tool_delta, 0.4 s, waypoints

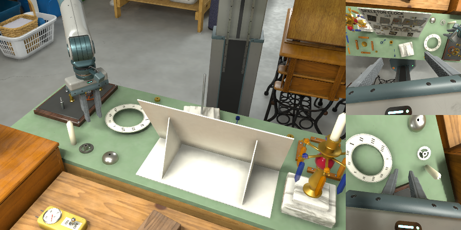R -270 712 916, 1 100 1, -82 1 -58, 32. L 116 254 861, 0 100 0, -99 0 17, 128. Base. Camera 788, 1 61 79, 100 -1 0

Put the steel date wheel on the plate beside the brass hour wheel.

R564553520499500500500 L500500500 B500500500
